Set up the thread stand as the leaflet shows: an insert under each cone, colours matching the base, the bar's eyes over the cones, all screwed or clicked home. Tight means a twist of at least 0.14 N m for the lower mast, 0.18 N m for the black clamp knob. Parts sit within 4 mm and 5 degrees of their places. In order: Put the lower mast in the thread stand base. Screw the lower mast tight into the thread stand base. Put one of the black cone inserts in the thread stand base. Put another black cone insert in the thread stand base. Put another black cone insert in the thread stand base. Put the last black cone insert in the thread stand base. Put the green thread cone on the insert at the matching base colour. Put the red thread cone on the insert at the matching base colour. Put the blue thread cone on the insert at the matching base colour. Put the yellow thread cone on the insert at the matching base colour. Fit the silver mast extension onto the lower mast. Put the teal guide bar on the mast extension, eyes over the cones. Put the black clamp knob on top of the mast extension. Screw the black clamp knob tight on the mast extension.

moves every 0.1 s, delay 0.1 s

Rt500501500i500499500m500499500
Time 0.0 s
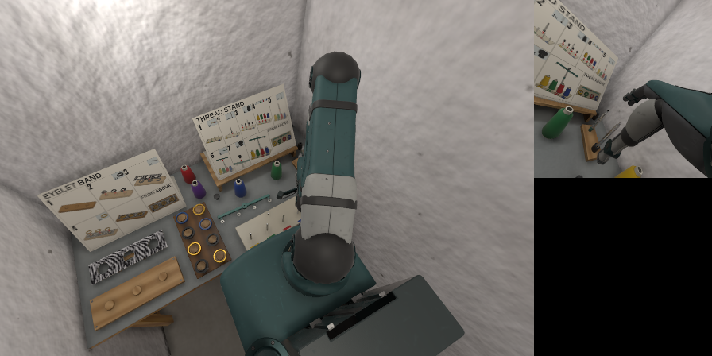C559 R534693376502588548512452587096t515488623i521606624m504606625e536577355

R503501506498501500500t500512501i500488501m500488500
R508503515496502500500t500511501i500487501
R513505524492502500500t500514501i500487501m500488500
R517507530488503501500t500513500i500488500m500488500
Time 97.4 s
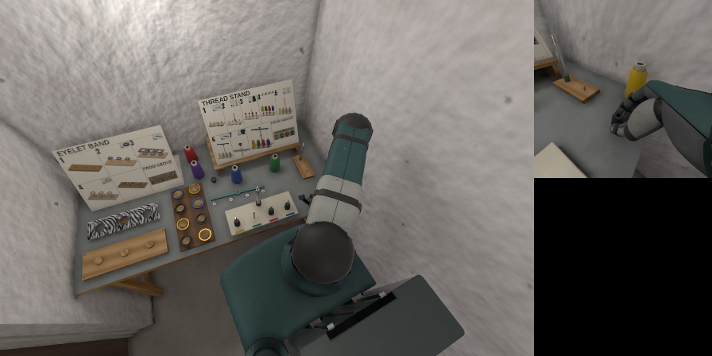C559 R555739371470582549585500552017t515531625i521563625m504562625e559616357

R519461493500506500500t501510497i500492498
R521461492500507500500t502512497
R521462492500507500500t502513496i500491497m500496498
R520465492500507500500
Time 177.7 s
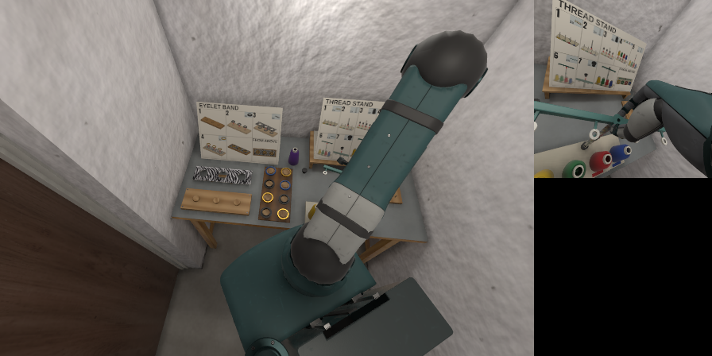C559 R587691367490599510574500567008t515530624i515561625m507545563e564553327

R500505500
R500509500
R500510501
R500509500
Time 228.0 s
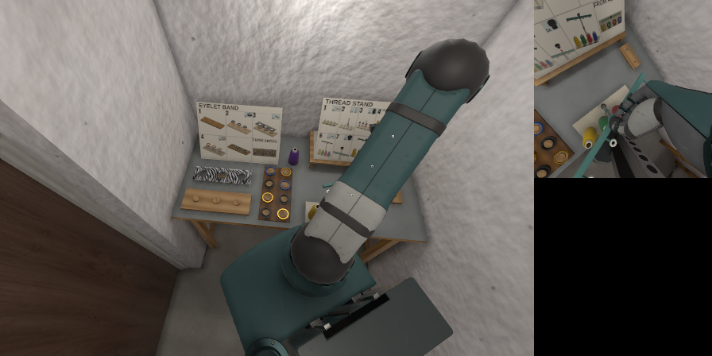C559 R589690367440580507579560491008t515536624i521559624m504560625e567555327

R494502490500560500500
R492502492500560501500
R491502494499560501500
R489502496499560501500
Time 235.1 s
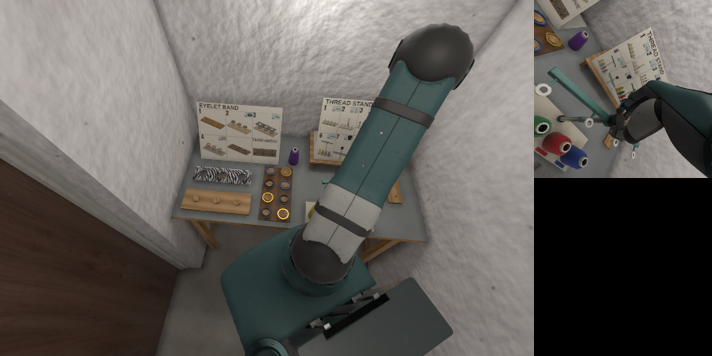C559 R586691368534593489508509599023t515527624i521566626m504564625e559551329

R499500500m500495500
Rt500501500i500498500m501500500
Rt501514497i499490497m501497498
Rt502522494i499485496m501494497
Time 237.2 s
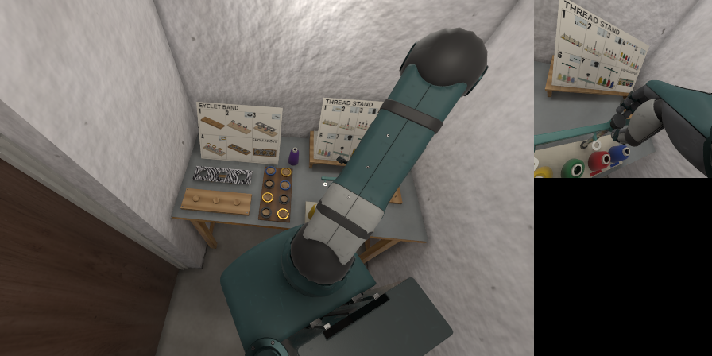C559 R587690367490599508572501570030t511524624i522568625m504569625e563552326

hold
Ri500501500
hold
R500500500499498499500t501500500
R499500501495487493500
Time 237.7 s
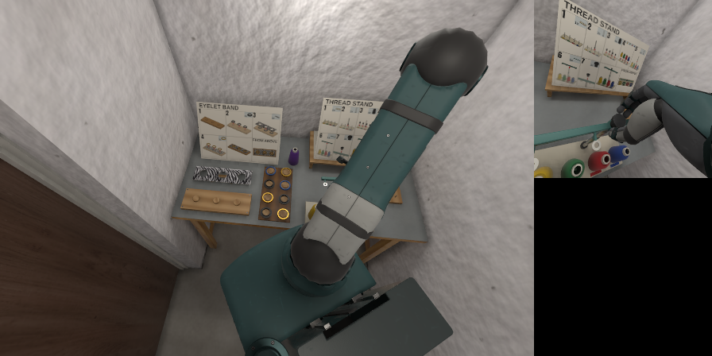C559 R587690367491599508571501570031t514523625i521570625m504570625e563552326

R497500502490474486500
R496500502488469483500
R495500502488468482500
R495501501488467482500
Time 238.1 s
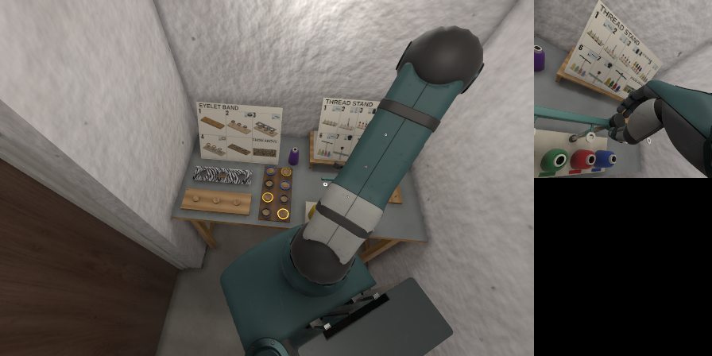C559 R586690367511599494541501591031t515523625i521570625m504570625e561551327

R496501500489470483500t500506500i500495500m500495500
R497501500493481490500
Rt500506500i500495500m500495500
Rt500501500i500499500m500495500
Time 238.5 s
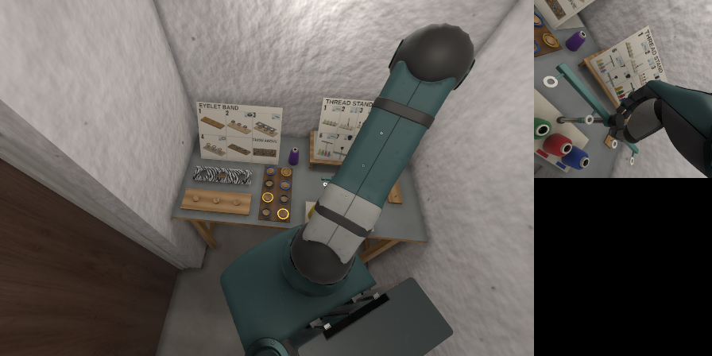C559 R586691367534593489508509599024t515527625i521566626m504566625e560551329

R500500500500500500500m500495500
Rt500502500i500499500m500499500
Rt501515496i499491498m500497498
R500500500t502526491i499484495m500494496
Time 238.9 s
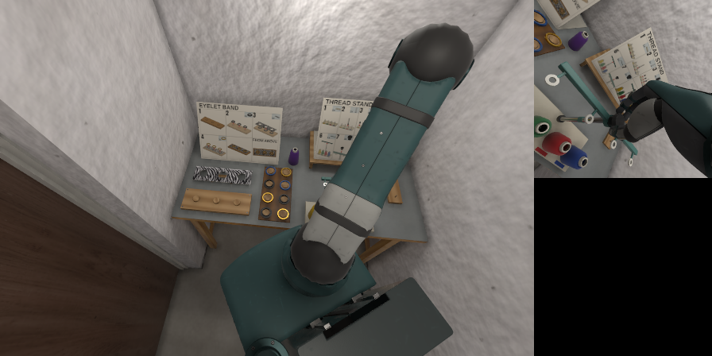C559 R586691367534593489508509599022t515528625i521566626m504564626e559551329

R500500500501504502500t503527490i499483494m500492496
R503499500508521512500i499482494m501491497
R506498500515538521500t503526491m501491497
R507498499518547526500t505527490i499482494
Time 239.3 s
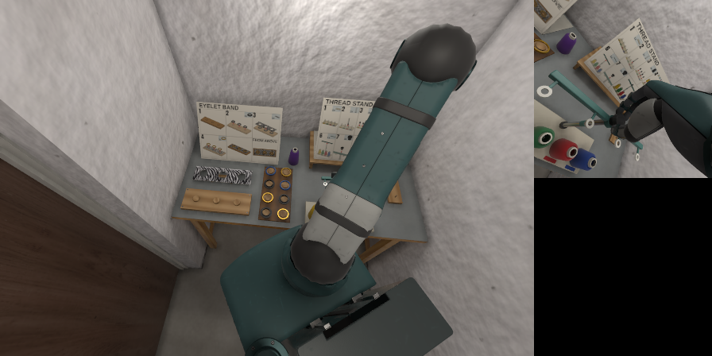C559 R586691368515599493536502593019t511530624i522563625m504563625e561551328

R506499497518545525500t509530488i499482493m500489496
R505499497511529516500t512534486i498481492m500488495
Rt511527490i498485494m500490496
Rt505509498i499495498m500496499
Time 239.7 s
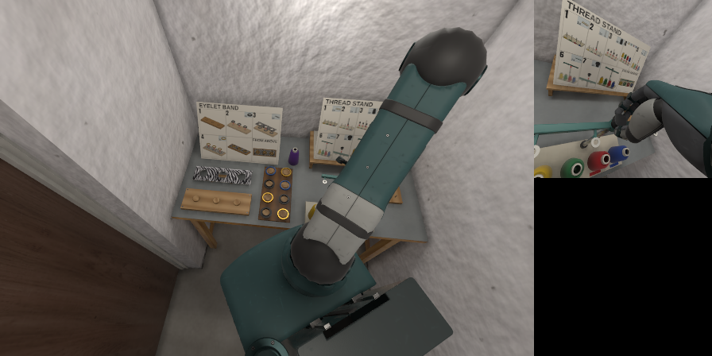C559 R586690367490599508571502570017t507530623i522562625m504564625e563552326

Rt501498500i500501500m501501500
Rt501496500i500503500m501503500
Rt501495500i500505500m501506500
Rt505494500i499507500m500507500
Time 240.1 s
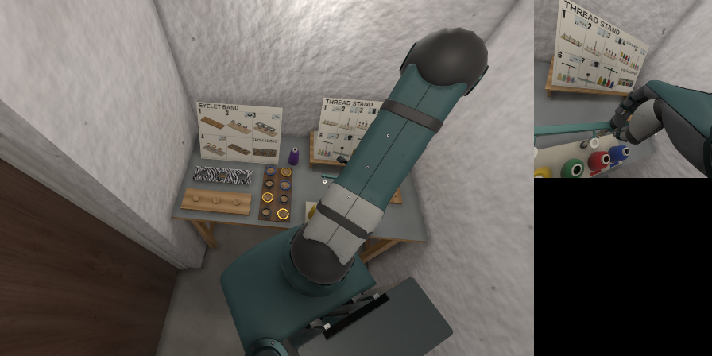C559 R587690367491599508571501570024t507526624i523565625m505566625e563552326

Rt506496501i499505500m500504500
Rt506499501
hold
Rt502501500
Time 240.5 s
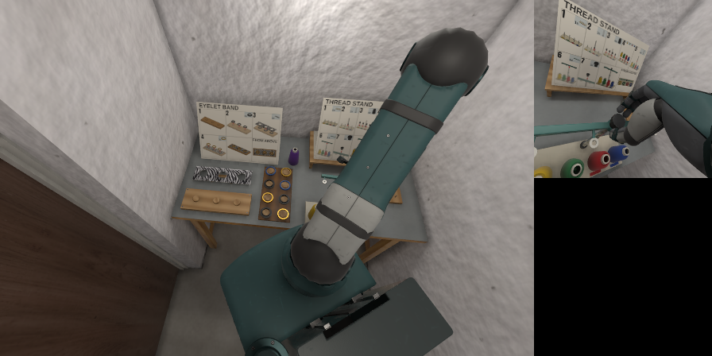C559 R587690367491599508571501570032t514523625i522570625m505571625e563552326

hold
Rt501500500
Rt501500500
R500498500t501496500i500504500m500504500
R500489500
R500477500
R499469500
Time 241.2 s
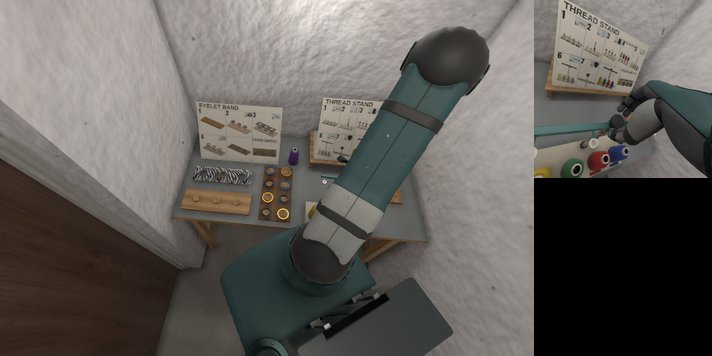C559 R587688367490599508571501570037t515521624i522573625m505573625e562550325

R499467499
R500473500
R500481501
R500490501
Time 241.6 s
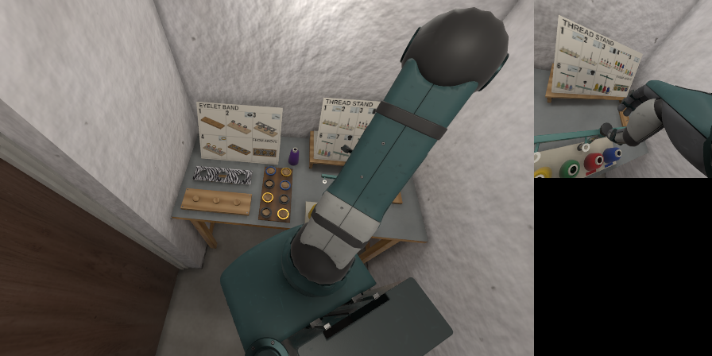C559 R587674367491599508571501570039t515520624i522574625m505575625e554540314

hold
hold
R500500500
hold
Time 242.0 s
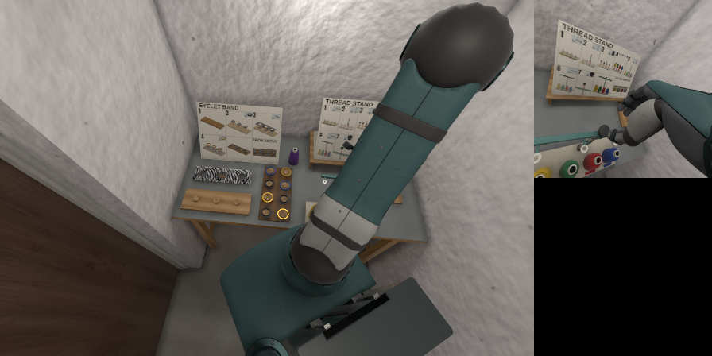C559 R587673367490599508571501570039t515520624i522574625m505575625e554539313

hold
hold
hold
hold
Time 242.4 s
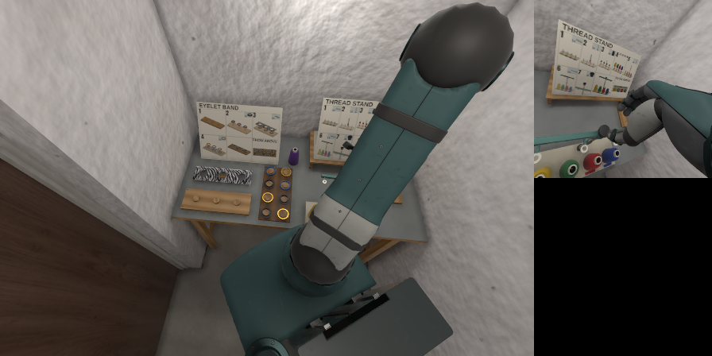C559 R587673367490599508571501570039t515520624i522574625m505575625e554539313

hold
hold
hold
hold
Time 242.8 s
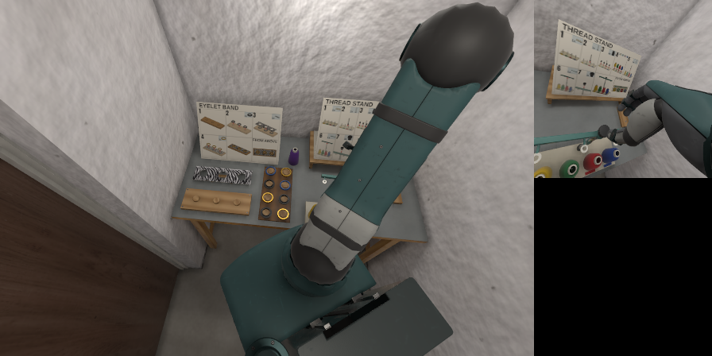C559 R587673367490599508571501570039t515520624i522574625m505575625e554539313

done
